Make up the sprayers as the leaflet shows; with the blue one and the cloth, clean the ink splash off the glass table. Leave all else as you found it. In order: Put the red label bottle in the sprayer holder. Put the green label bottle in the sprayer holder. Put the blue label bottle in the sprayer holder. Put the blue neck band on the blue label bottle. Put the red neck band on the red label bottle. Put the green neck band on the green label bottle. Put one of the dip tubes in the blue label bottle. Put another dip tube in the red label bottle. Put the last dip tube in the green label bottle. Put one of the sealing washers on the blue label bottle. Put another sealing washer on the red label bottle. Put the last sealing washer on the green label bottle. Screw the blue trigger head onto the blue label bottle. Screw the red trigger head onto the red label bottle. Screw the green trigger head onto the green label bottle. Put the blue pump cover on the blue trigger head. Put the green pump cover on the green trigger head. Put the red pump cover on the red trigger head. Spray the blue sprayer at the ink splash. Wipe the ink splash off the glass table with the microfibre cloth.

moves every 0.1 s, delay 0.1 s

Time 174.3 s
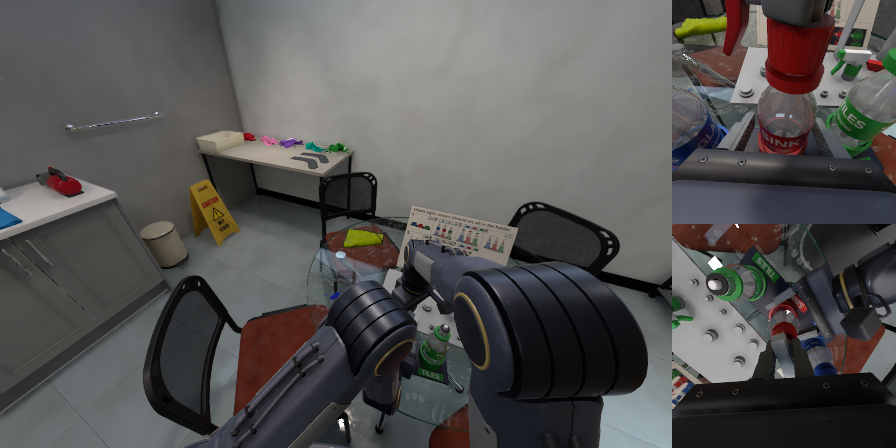C536 R549645339500600500420500440020e541544273 L551675342542547578588500452076e512571288

R499500499500474500500
R500500499500480500500
R500500500500487500518
hold
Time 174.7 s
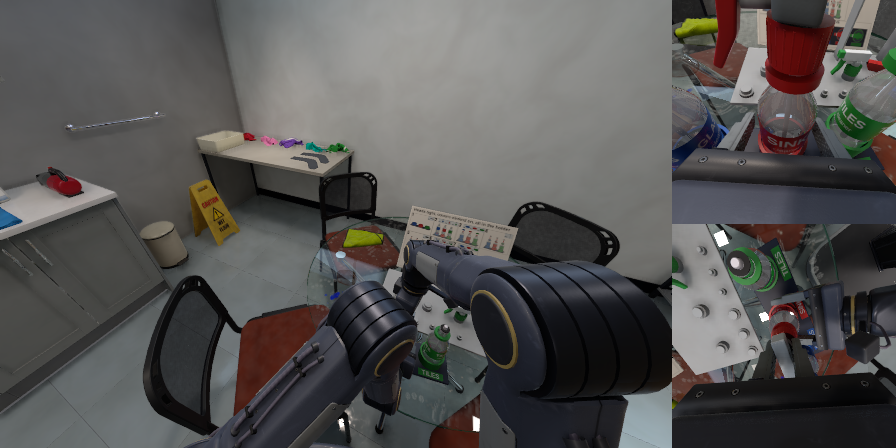C536 R549645339500600500443500418020e545544273 L551675342542547578588500452076e512571288

hold
hold
hold
R499500499
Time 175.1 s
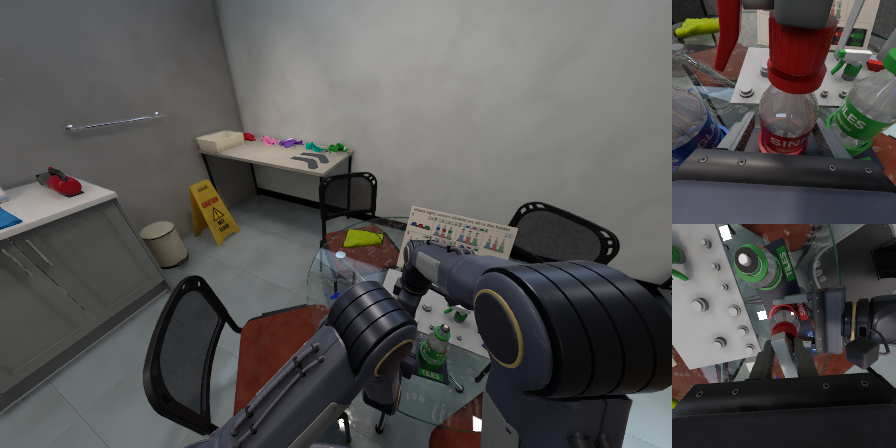C536 R549645339500600500445500416038e545544273 L551675342542547578588500452076e512571288

hold
hold
R499485499 L495494490
R500473500 L490488480e497488485
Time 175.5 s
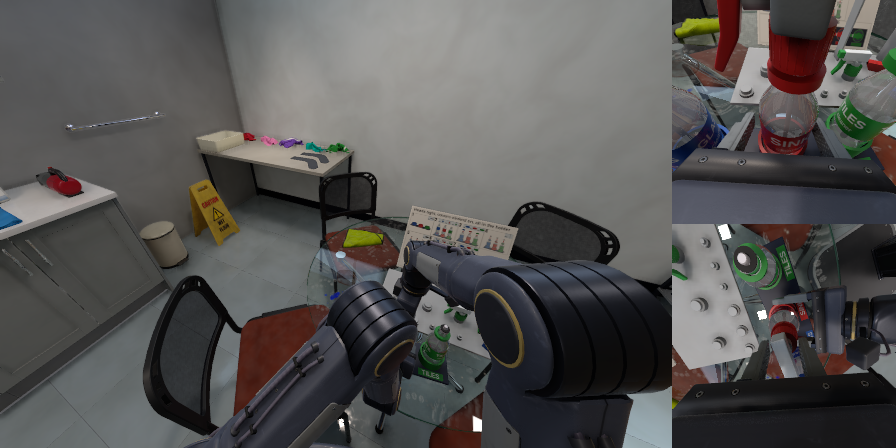C536 R549643339500600500445500416038e546543272 L550674340542547578588500452076e512570287

R506471501500496500500 L492486471
R514478504500490500500 L499488468
R523488509500475500500 L514492468
R530497512500460500500 L529496472
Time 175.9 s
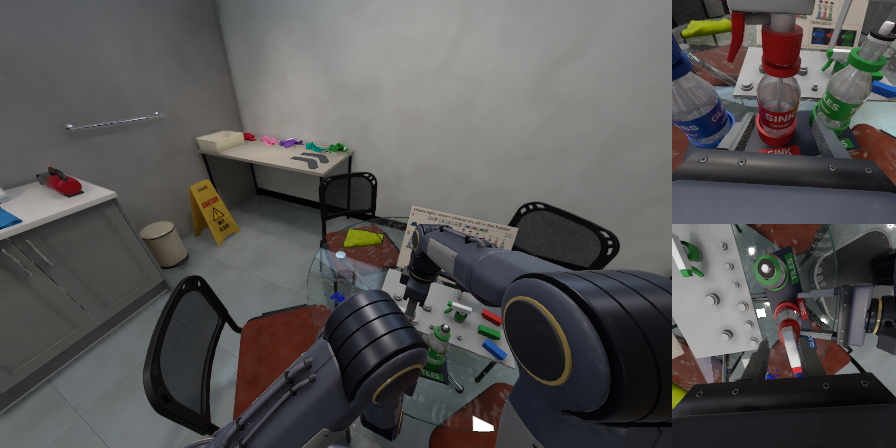C536 R555634342500600500462500408038e551542270 L551669328542547578588500452076e513565277

R534505514500450500500 L541499483
R536509515501445499497 L545499493
R535511514501445499500 L537500501
R535511514500444500500 L526500504
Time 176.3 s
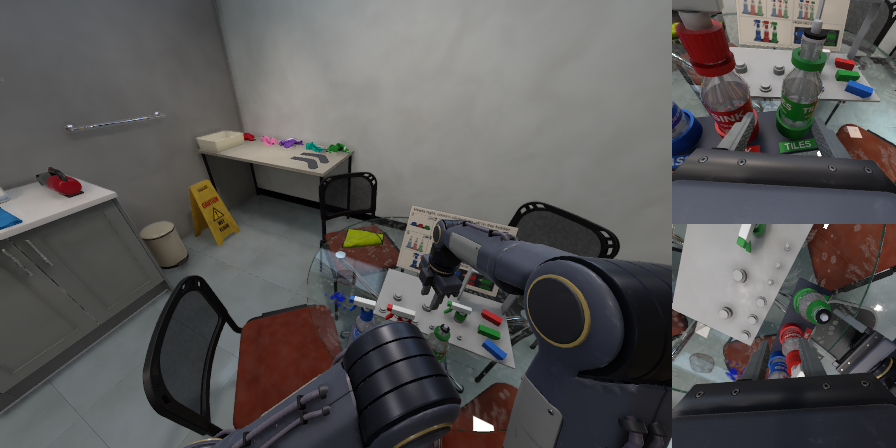C536 R570638348500600500537500407038e562545277 L568669324542547578588500453076e517568271

R534513514500444500500 L513500503
R534515514500443499500e521513518 L504499501
R534515513501443499500e521515517
R533515513501444500500e523516516 L498499500500500499500
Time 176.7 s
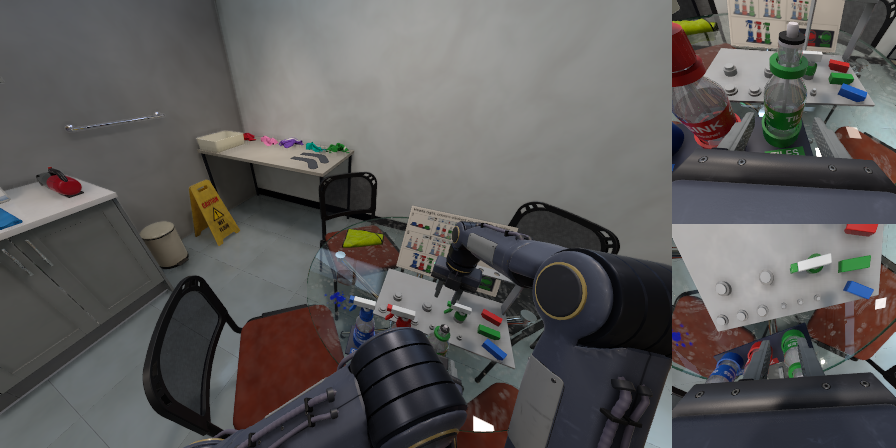C536 R585644354500600500594500465035e572551285 L571669325542547578588500453076e518569271

R533517513500445500500
R532518513500444499500
R532521513501442499500
R531522512501444500500
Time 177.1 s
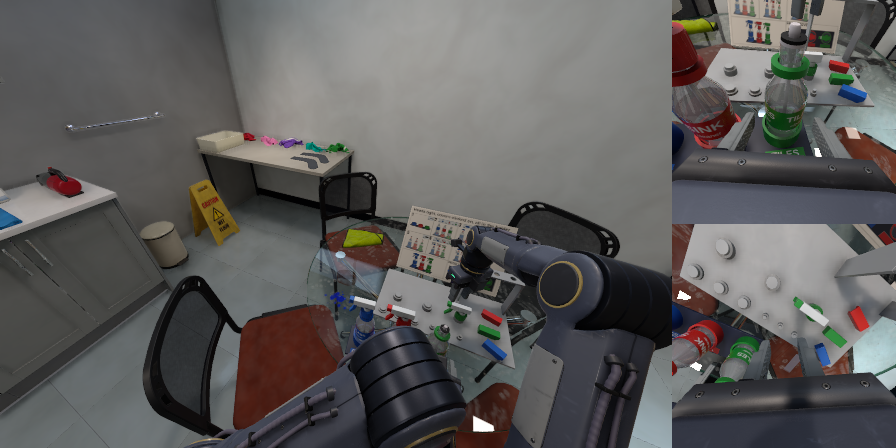C536 R600653360500600500589500546035e583560291 L571670325542547578588500453076e518569271

R528523511500449500500
R524525510500454500500 L499499499
R517526507501470499500
R510523504501487499500
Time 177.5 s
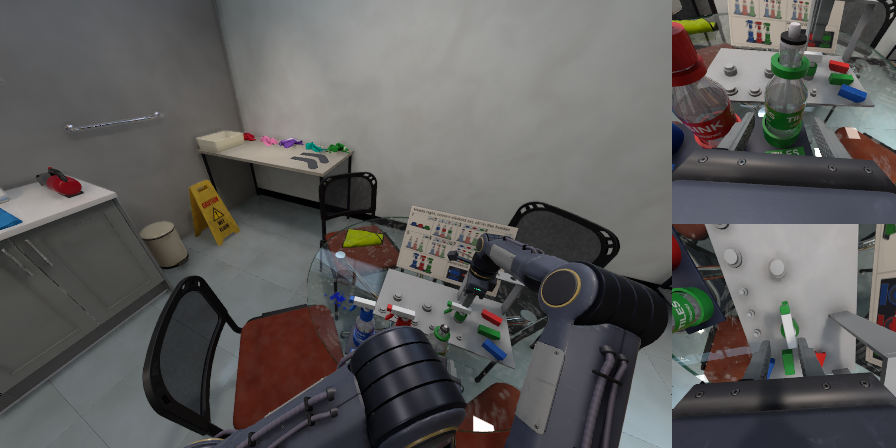C536 R610664365500600500545500589035e591570297 L571670325542547578588500453076e518569271

R504513502501496500500
hold
hold
hold
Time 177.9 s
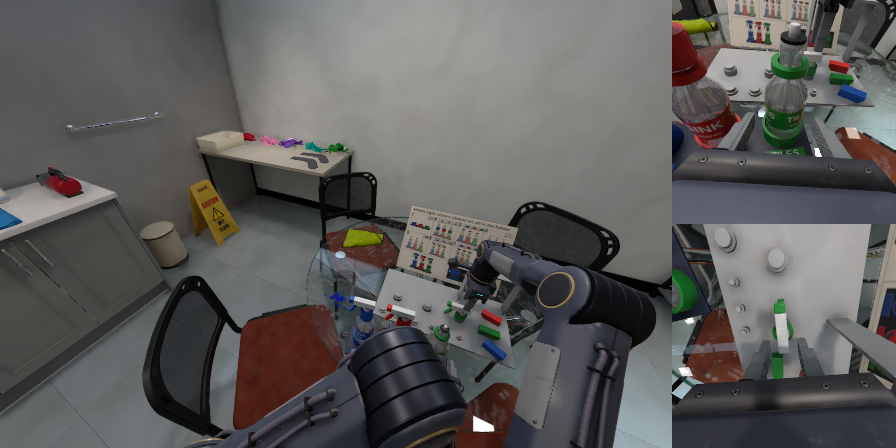C536 R612667365499600500541500591035e593573298 L571669325542547578588500453076e518569271

hold
R499507498 L505505509
R499515497499500499500 L510510518
R499520498 L511513522
R499519499 L509511520500500500477
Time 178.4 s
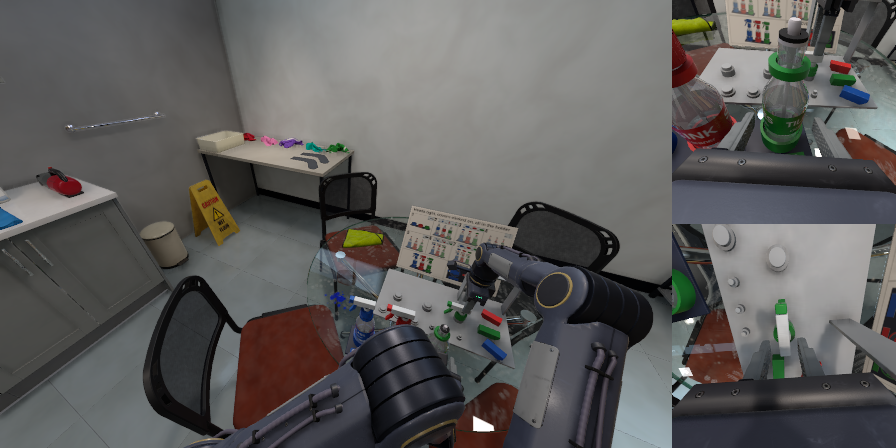C536 R612672365500600500542500591035e593575300 L574672330542547578588500453076e520574275

R499516499 L505506512
R499511499
R499505499 L499499499500500500500
R499501499
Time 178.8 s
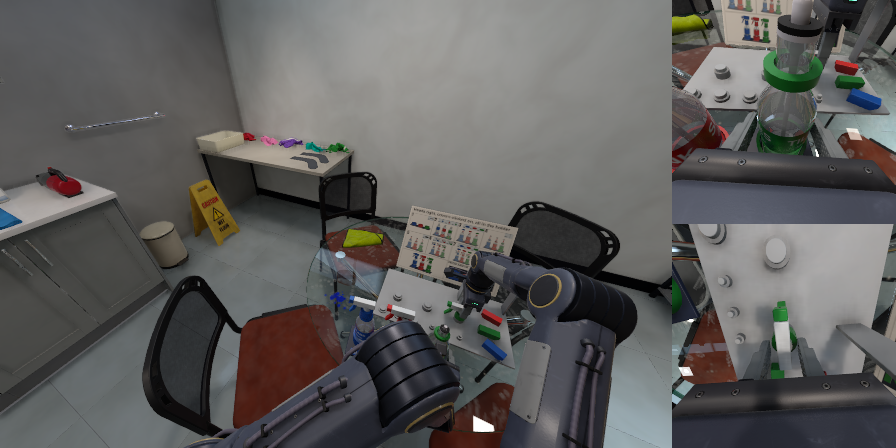C536 R612678365500600499542500591035e593577301 L576675334542547578588500453064e521576277

R499499500
R499499500500500500465
L499499499500500500494
hold
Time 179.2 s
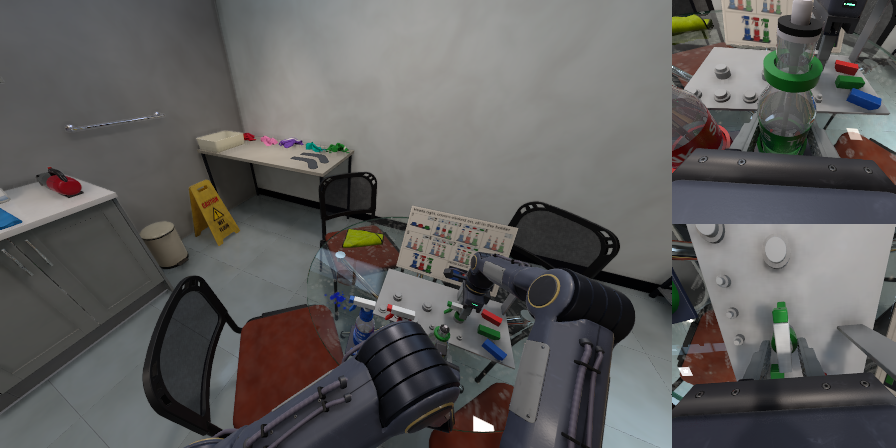C536 R612679365500600499542500591035e593577301 L576675334542547578588500453057e521576277

hold
hold
hold
hold
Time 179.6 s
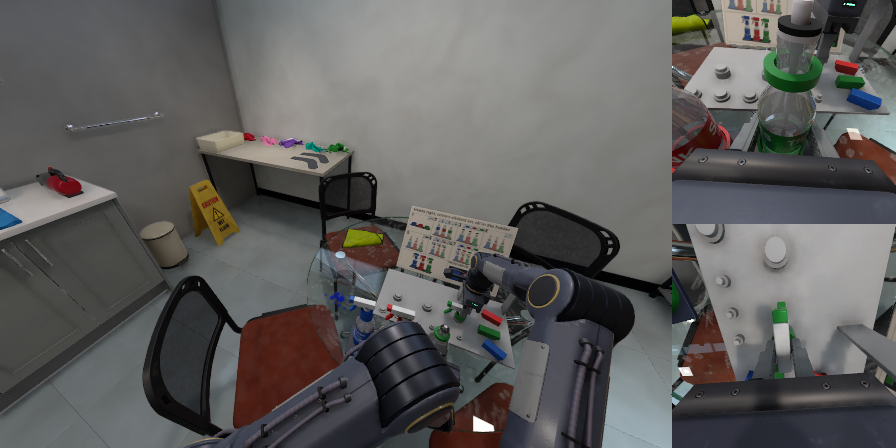C536 R612679365500600499542500591020e593578301 L576675334542547578588500453057e521576277

hold
R498486499
R497472498501499500500
R490459497501491500500
R483455494500482500500
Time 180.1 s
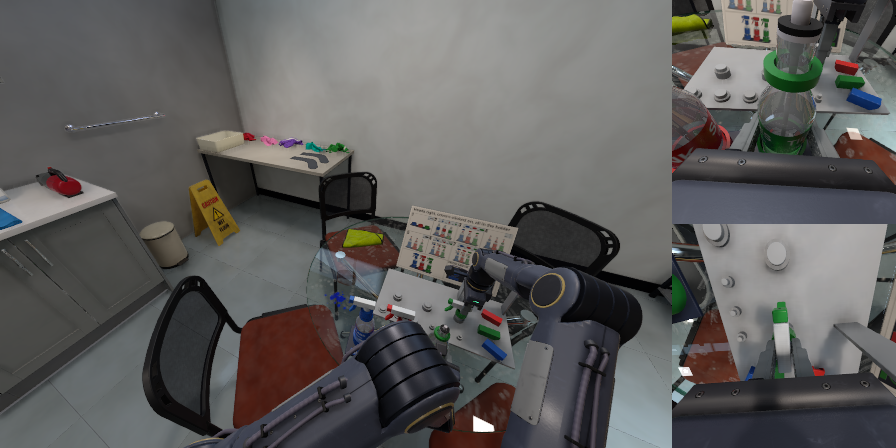C536 R611671364500600500540500592020e592572297 L576675334542547578588500453057e521576277

R474455489500475500500
R468460485499472500500
R464463481500470500500
R464467477500471500500
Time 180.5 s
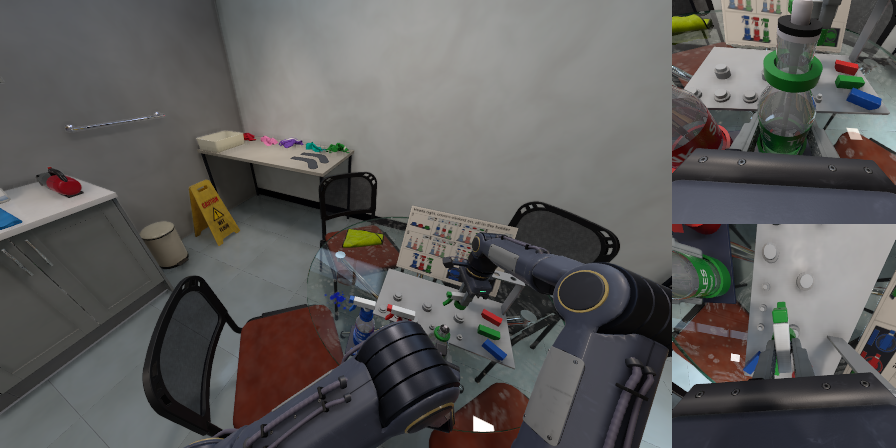C536 R600653360500600500503500600020e589560287 L576675334542547578588500453057e521576277

R465469473500471500500
R465470470500470500500
R467472467499470500500
R469475464499471500500
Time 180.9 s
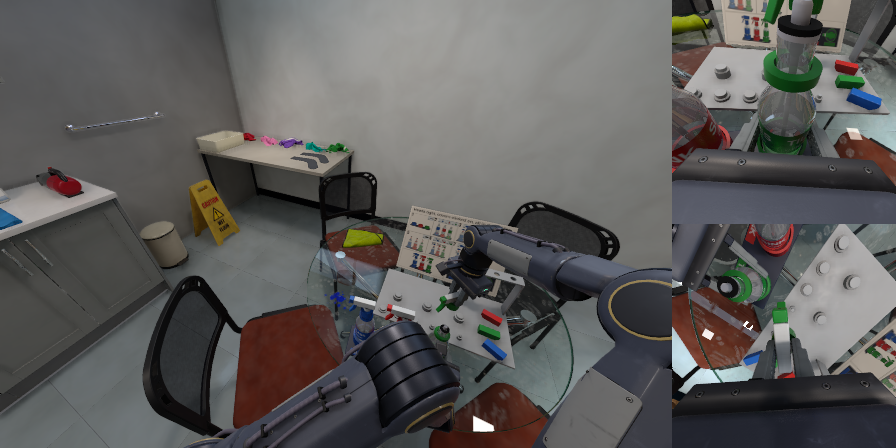C536 R587642350500600501466499594020e587553277 L576675334542547578588500453057e521576277

R474481464500477500500
R480488467500484500500
R487498477499492500500
R492507487
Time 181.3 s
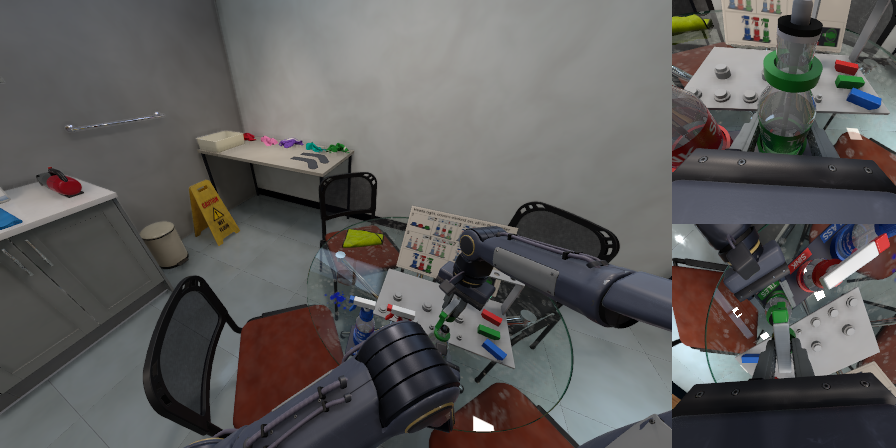C536 R576634334501600501434500575020e586546261 L576675335542547578588500453057e521576277

R496507494
hold
hold
hold
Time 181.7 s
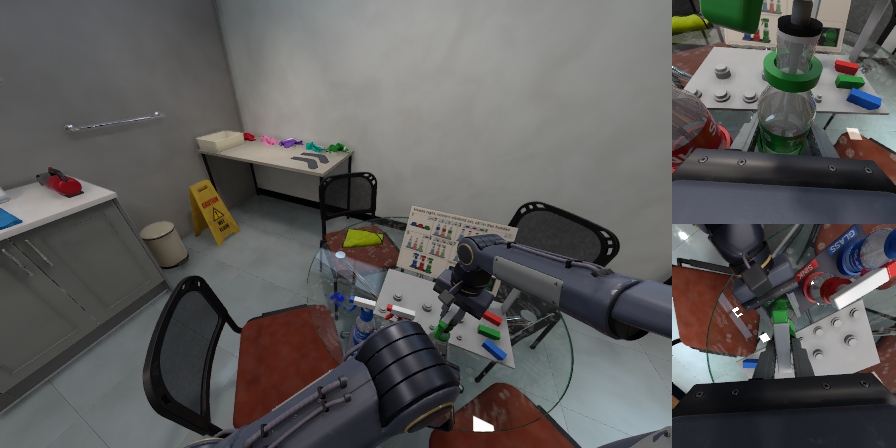C536 R574636332501600500434500575020e586546261 L576675335542547578588500453057e521576277

R499500499
R500503499
R500505499
R500505499
R499504499
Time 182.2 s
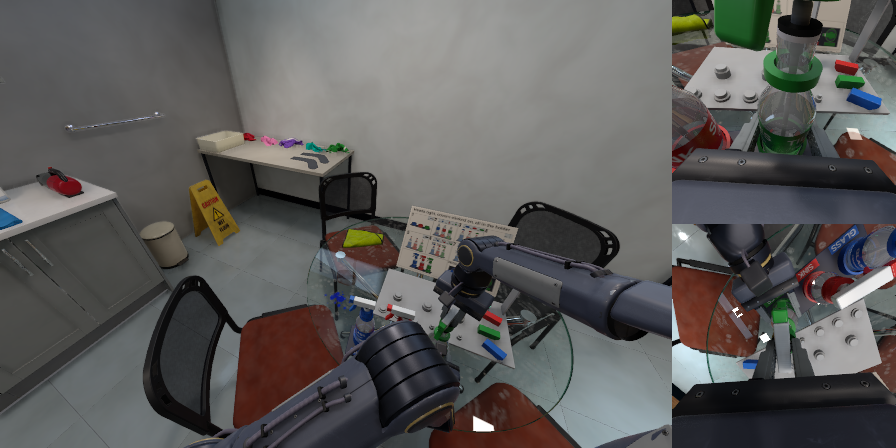C536 R575638332500600500434500575020e586546262 L576675335542547578588500453057e521576277

R499505499
R499505499
R499505499
R499505500
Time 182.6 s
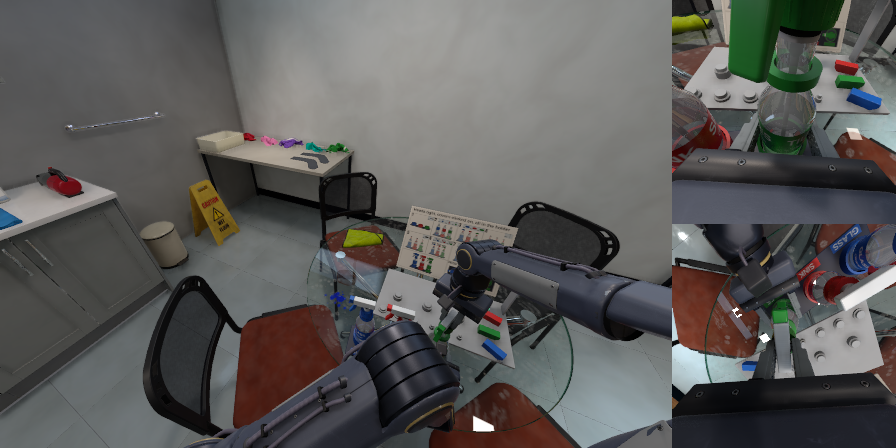C536 R575640332500600500434500575020e586546262 L576675335542547578588500453057e521576277

R499505500
R499505499
R499505499
R499504499
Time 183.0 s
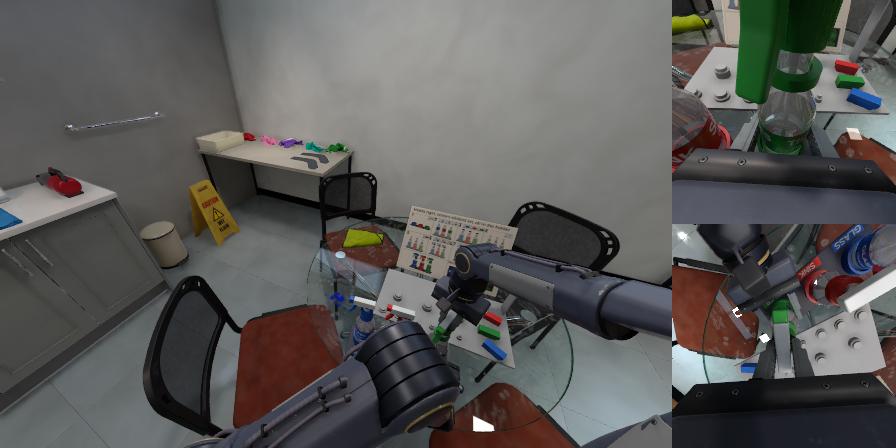C536 R575643332501600500434500575020e586547264 L576675335542547578588500453057e521576277

R499502499
hold
hold
R499500499501512500500
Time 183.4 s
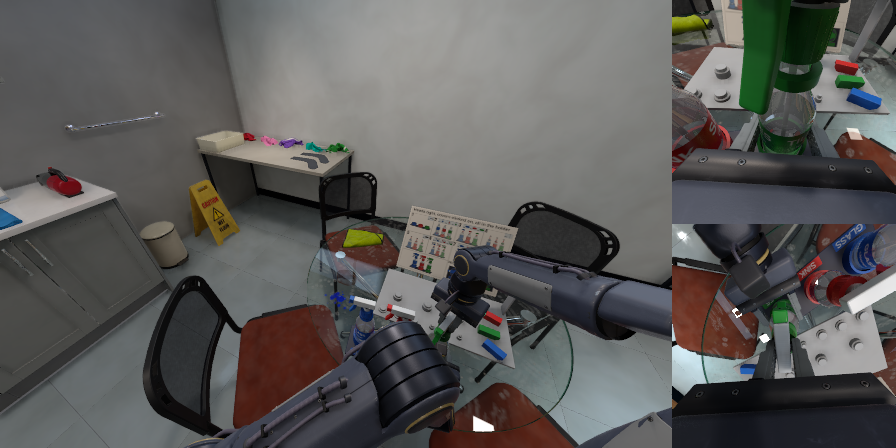C536 R575644332501600500434500575020e586547264 L576675335542547578588500453057e521576277

R499501499501527500500
R499501499500541500500
R499501500500552500500
R499501499501556500500
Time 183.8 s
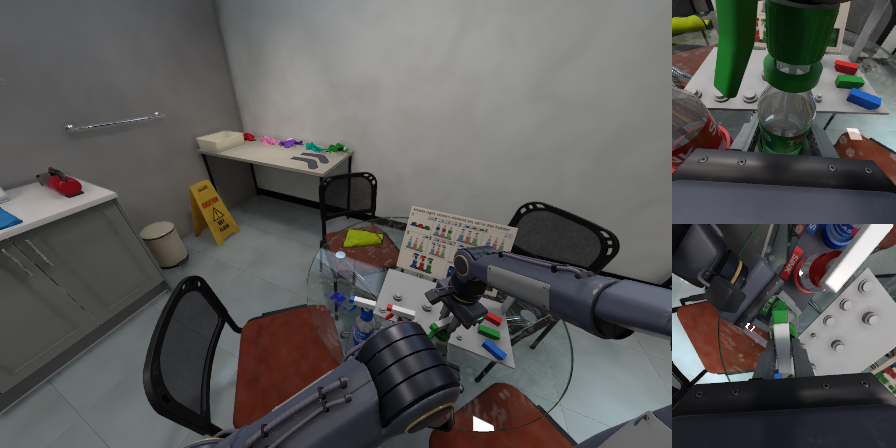C536 R575644332500600500483500599020e585546265 L576675335542547578588500452057e521576277

R499501499501557500500
R499501500501557500500
R499501500501558500500
R499501500501558500500
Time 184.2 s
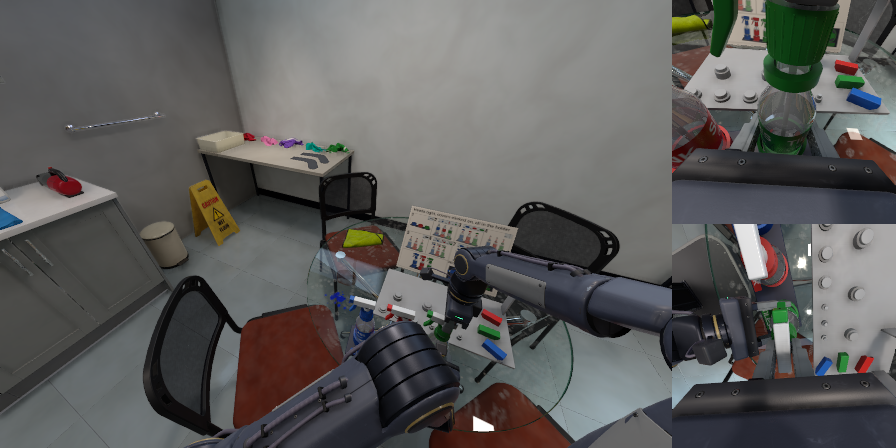C536 R575644332500600500561500579020e582545265 L576675335542547578588500452057e521576277

R499501500501559500500
R499501500501558499500
R499501500501558499500
R500501500501557499500
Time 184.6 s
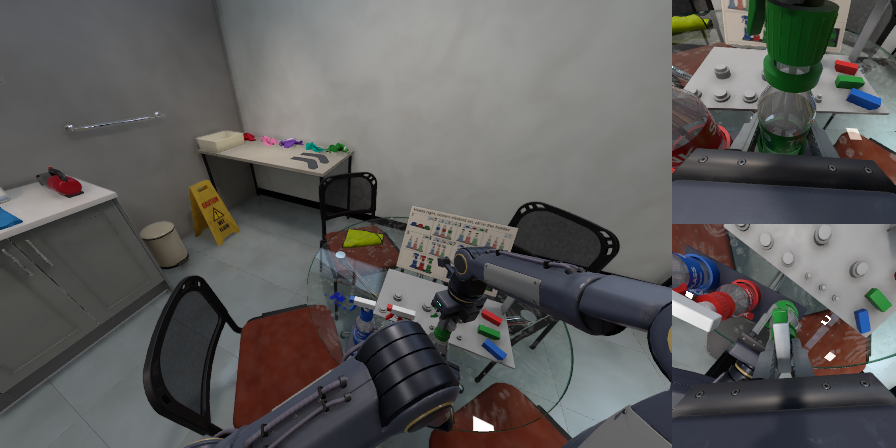C536 R575644332500600500599500517020e580545265 L576675335542547578588500453057e521576277

R500501500501557499500
R500501499501557499500
R500501499501558499500e488497502
R500501499500557499500
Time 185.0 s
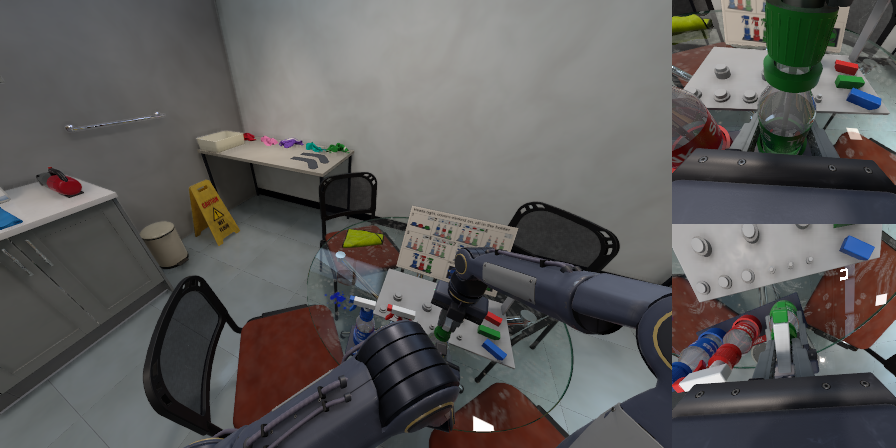C536 R575644332499600500572501430020e576543265 L576675335542547578588500453057e521576277

R500501500500557499500
R500501499500557499500
R500501499500558499500 L499499499
R500501499500558499500
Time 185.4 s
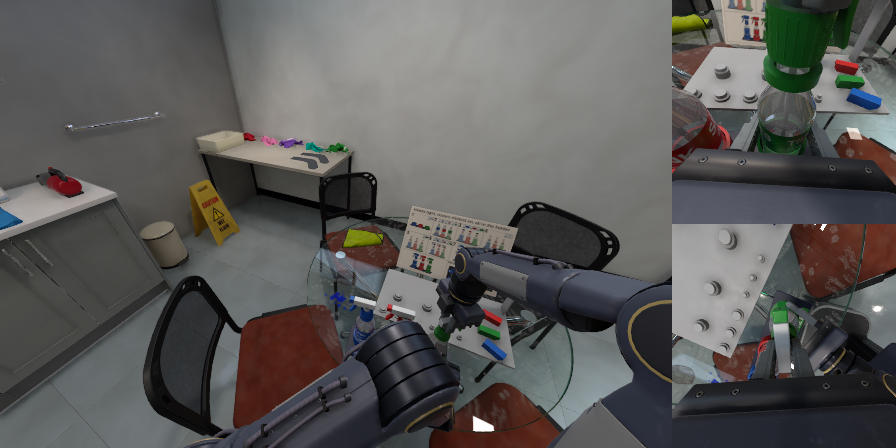C536 R575644332500600501496500400020e571543266 L576675335542547578588500453057e522576277

R500501499500558499500
R499501499500558500500
R499501499500557500500
R499501499500557500500
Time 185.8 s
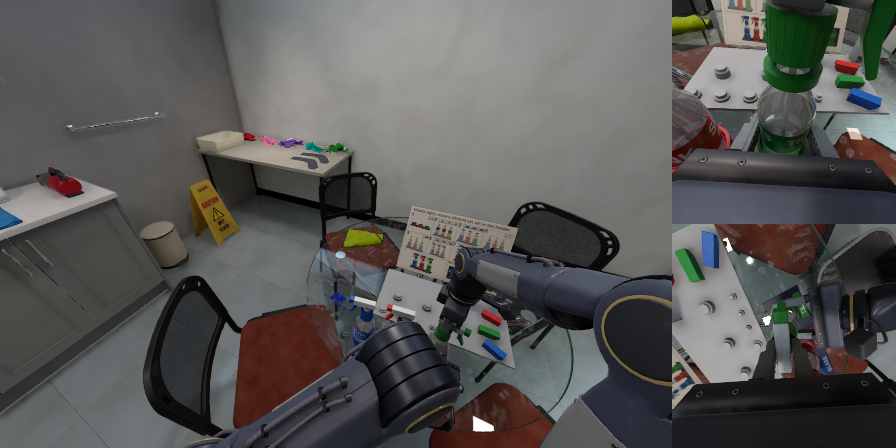C536 R575644332500600501423500436020e566542267 L576675335542547578588500453057e522576277

R499501499500556500500
R499501499500547500500
R499501499500536500500e478501506
R499501499500519500500
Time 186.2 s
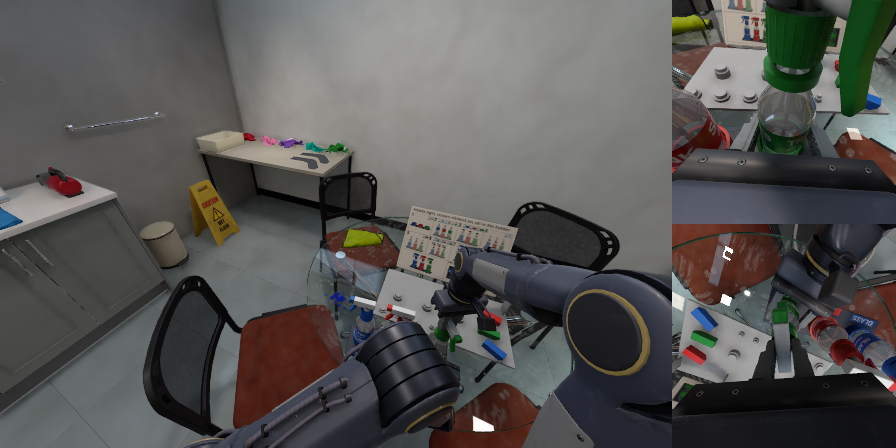C536 R575644332500600501400500499020e559542269 L576675335542547578588500453057e521576277

hold
R499501499500502500500
hold
hold
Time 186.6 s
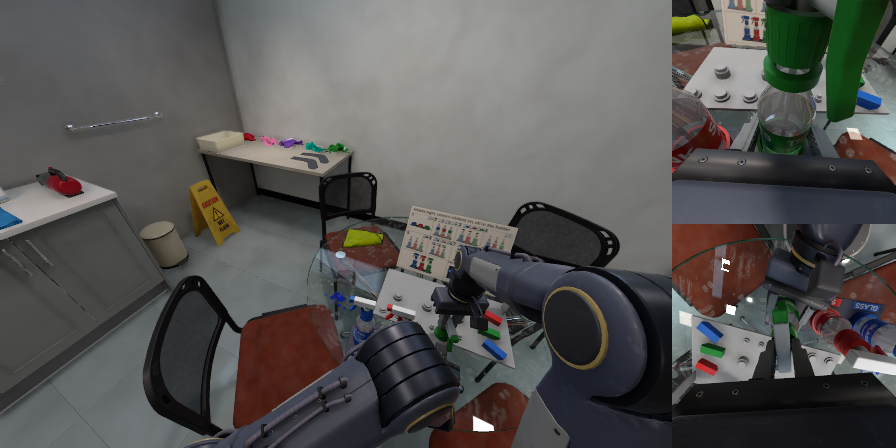C536 R575644332500600500400500506020e557542269 L576675335542547578588500453057e521576277

R499499499
hold
hold
hold
R499499499500500500520
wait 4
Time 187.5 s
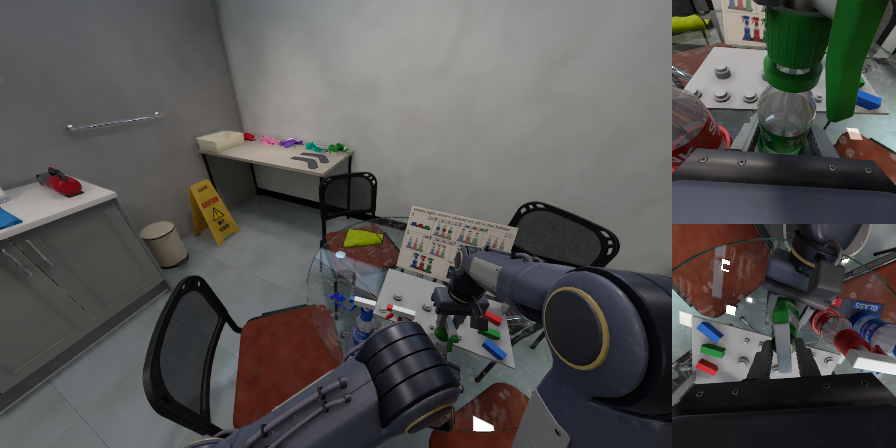C536 R575644332500600500400500506040e557542269 L576675335542547578588500453057e521576277

hold
hold
R499491499500492500500e498499496
R499480499500482500500e500497490
R498477499500470500500e508496487
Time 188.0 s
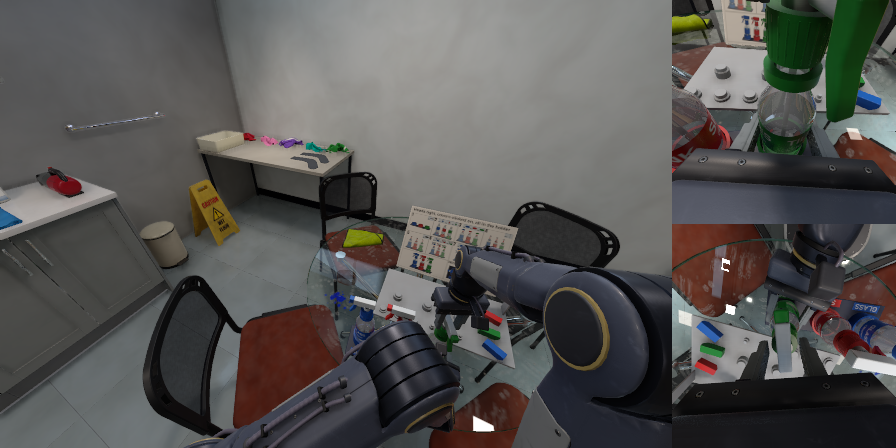C536 R575642332500600500400500497040e557541267 L576675334542547578588500453057e521576277

R499481499500459499500
R499488499500450499500
R499495499500445500500
R499499499500442500500
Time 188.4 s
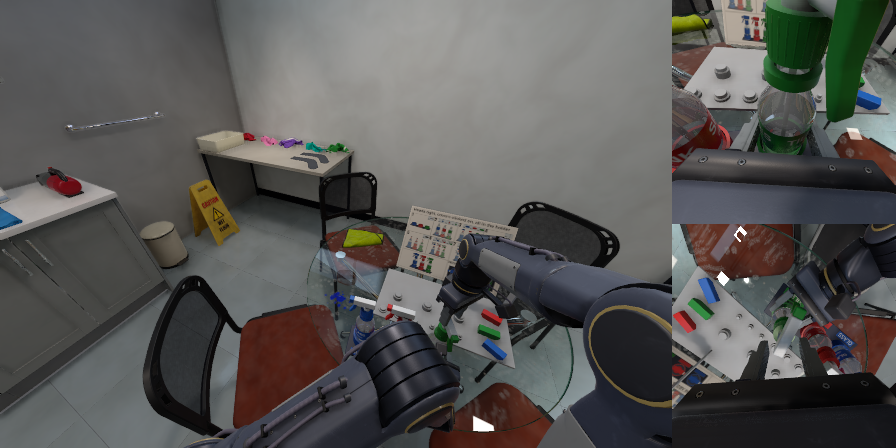C536 R575635332500600500421501438040e564540263 L576675335542547578588500453057e521576277

R499499499500442500500
R499499499500441499500
R499499500500440499500
R498499499500441500500
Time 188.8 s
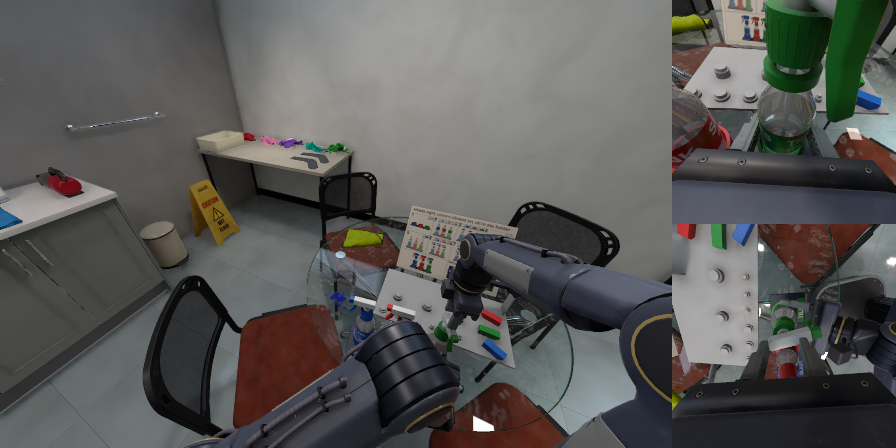C536 R575635332501600501496501400040e569541262 L576675335542547578588500453057e521576277

R499499499500441500500
R499499499500441500500
R499499499500441499500
R499499499500440499500
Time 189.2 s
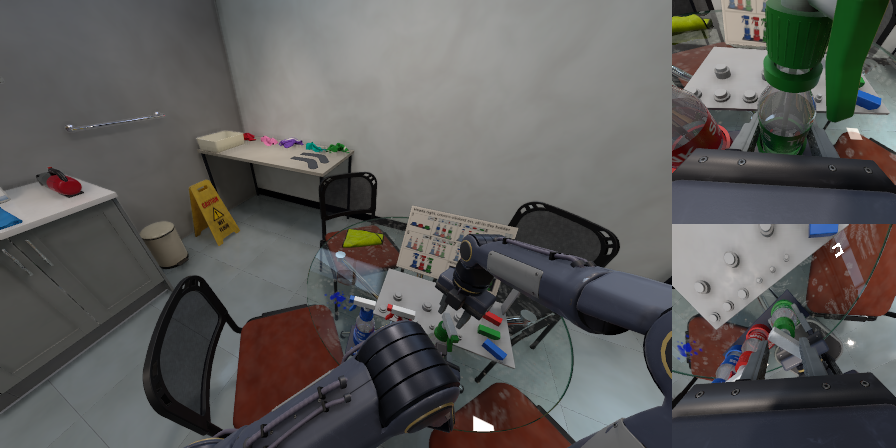C536 R575635332500600501574501432040e573542261 L576675335542547578588500453057e521576277

R499500499499440499500
R499500500499441500500
R499499500500441500500
R499499499500441500500
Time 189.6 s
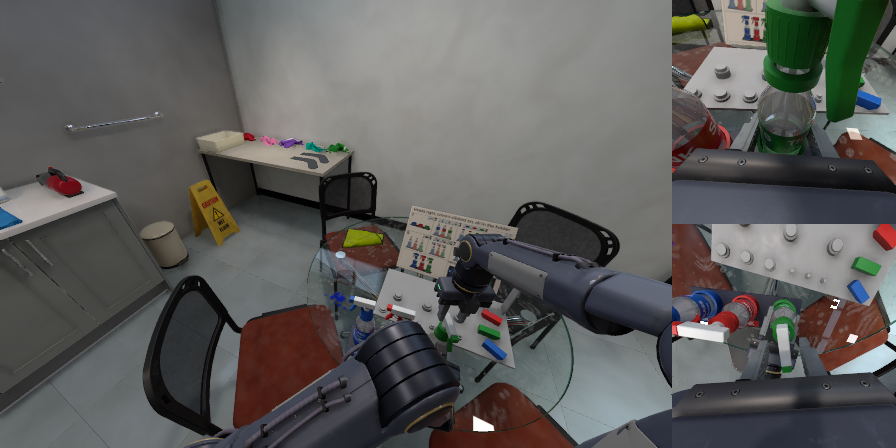C536 R575635332500600500600500503040e576542261 L576675335542547578588500453057e521576277

R499499498500441499500
R499499499500441499500
R499499499500441500500
R499499499500440500500
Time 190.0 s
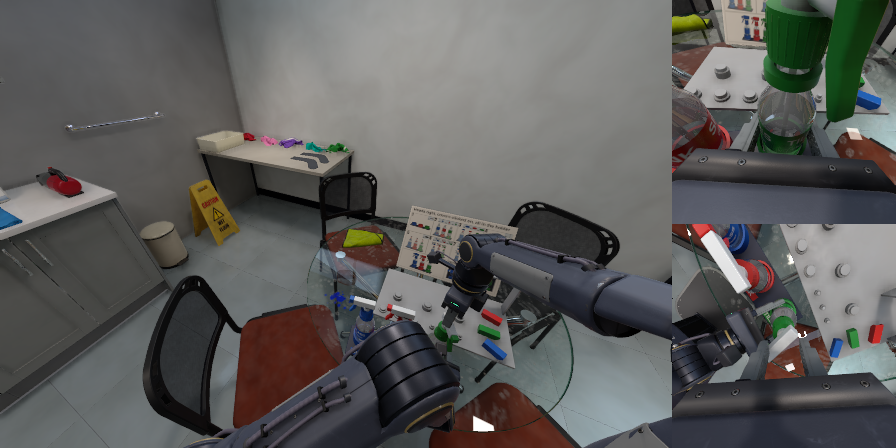C536 R575635332500600500553500585040e579543261 L576675335542547578588500453057e521576277

R499499499500441500500
R498499499500442499500
R499499500500440499500
R499499499500441500500
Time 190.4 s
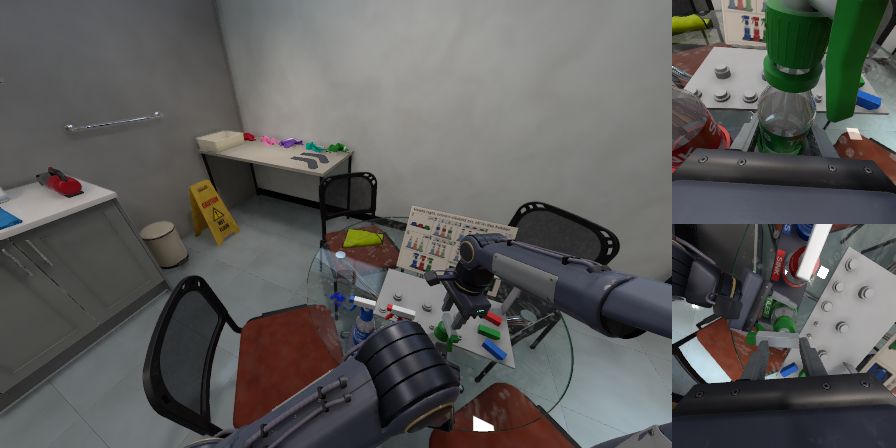C536 R575635332501600500469500595040e582544261 L576675335542547578588500453057e521576277

R499500499500442500500
R499506499500446500500
R499514499500451500500
R499520500500459500500
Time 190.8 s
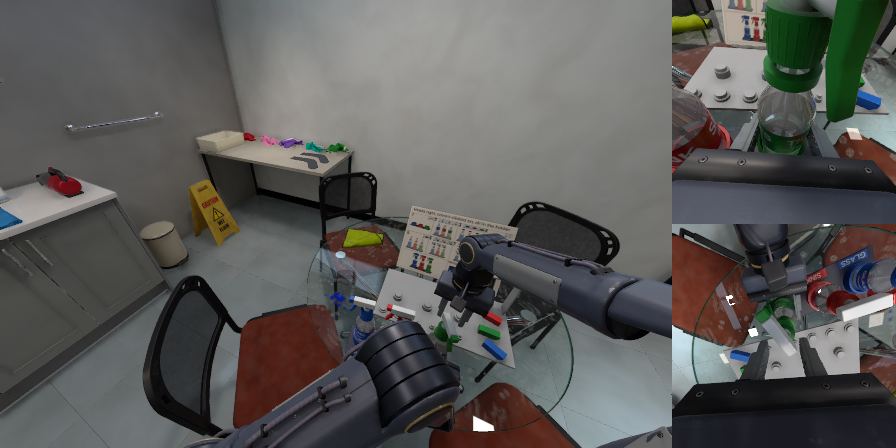C536 R575637332500600500409500542040e584545262 L576675335542547578588500453057e521576277

R499521499500470500460
R499515499500483500500
hold
hold
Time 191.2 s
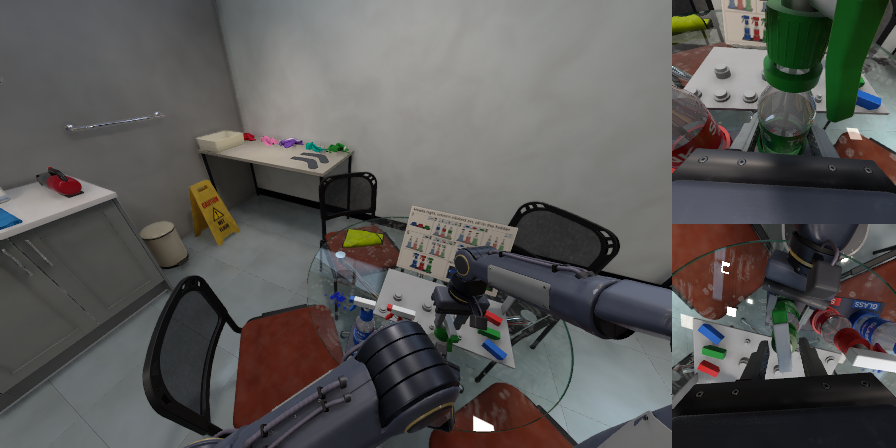C536 R575644332500600500400500505026e585547265 L576675334542547578588500453057e521576277

hold
hold
hold
R499499499501510499500
R499500499501523499500
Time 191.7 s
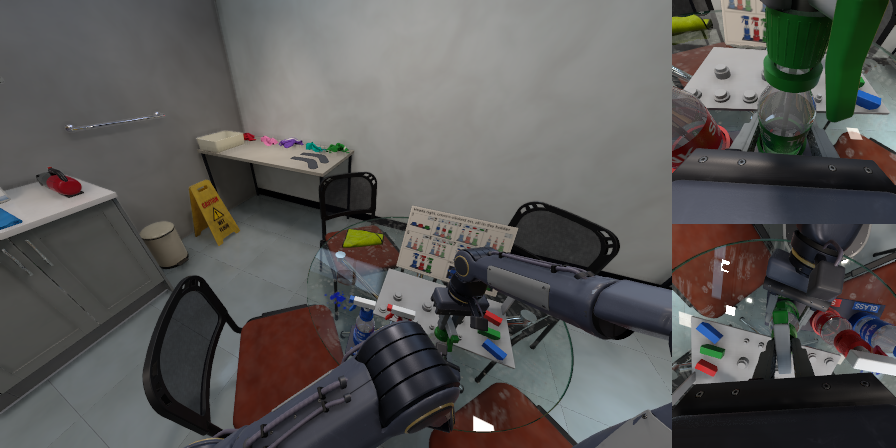C536 R575644332500600500400500507020e585546265 L576675335542547578588500452057e521576277

R499500499500538500500e492497502
R499500500500549500500
R499500500500555500500
R499500499500556500500
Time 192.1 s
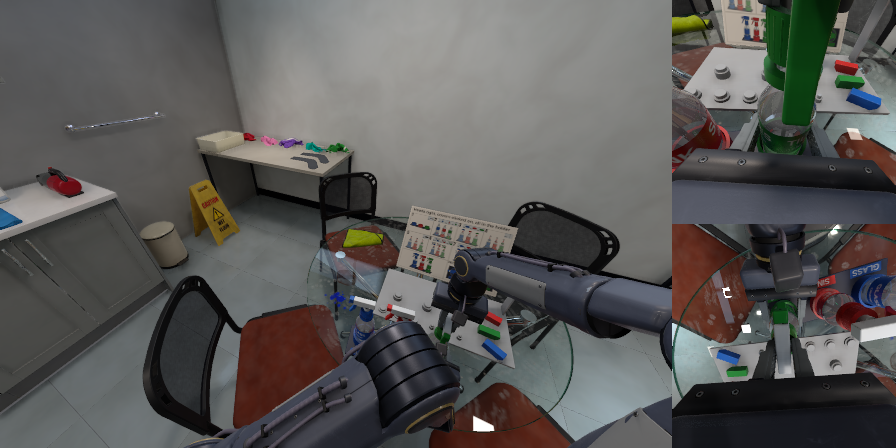C536 R575645332500600500422500562020e582545265 L576675335542547578588500453057e521576277

R499500499501556500500
R499500499501557500500
R499500499500557500500
R499500500500556500500
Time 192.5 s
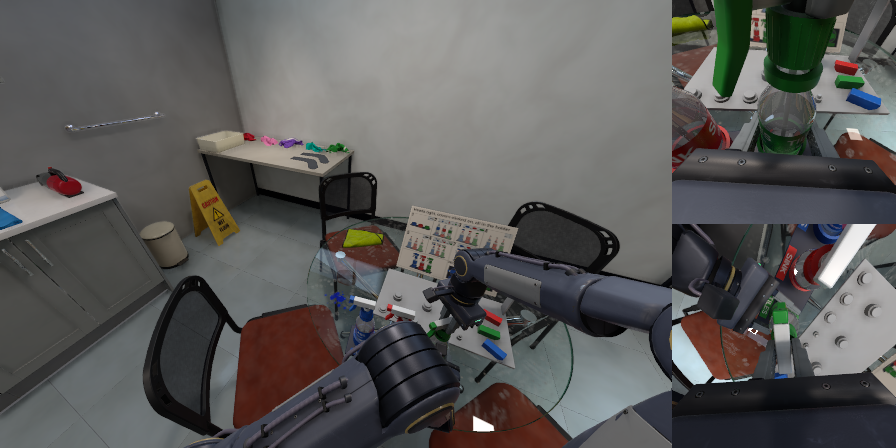C536 R575645332500600500483500599020e580545265 L576675335542547578588500453057e521576277

R499500500500556500500
R499500499500557500500
R499500499501557500500
R499500499501556500500
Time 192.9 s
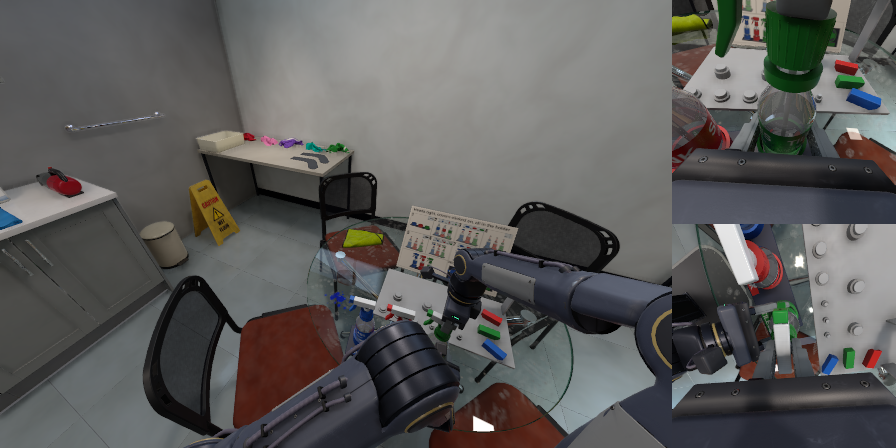C536 R575645332500600500561500579020e577544266 L576675335542547578588500453057e521576277

R499500499500556500500
R499500500500557500500e487498503
R499500499500557500500
R499500499500556500500
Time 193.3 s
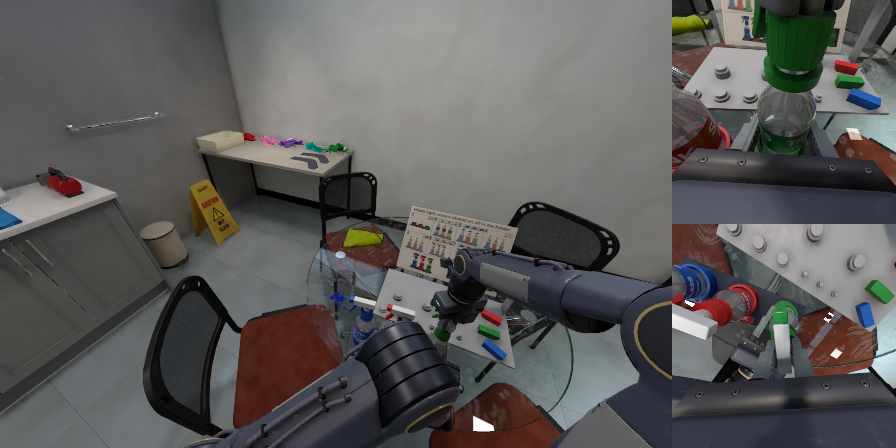C536 R575645332500600500600500498020e572543266 L576675335542547578588500453057e521576277

R499500499500557500500
R499500499500556500500
R499500499500556500500
R499500499500557500500
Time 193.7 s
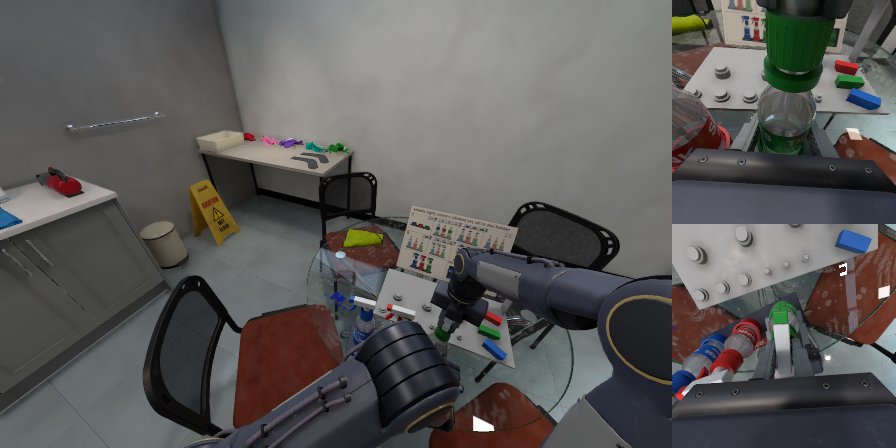C536 R575645332500600500566500425020e567542267 L576675335542547578588500453057e521576277

R499500499500557500500
R499500499500557500500e480499505
R499500499500556500500
R499500499500556500500
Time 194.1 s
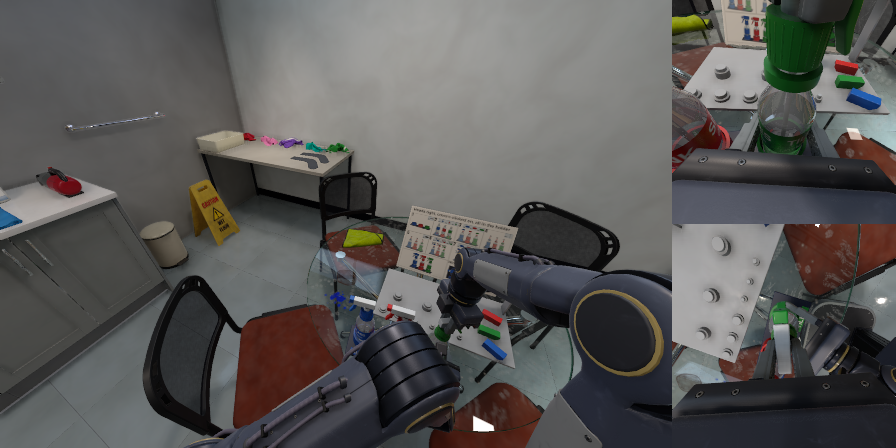C536 R575645332500600500498500400020e562542268 L576675335542547578588500453057e521576277

R499500499500557500500
R499500499500557500500
R499500499500556500500
R499500499500556500500
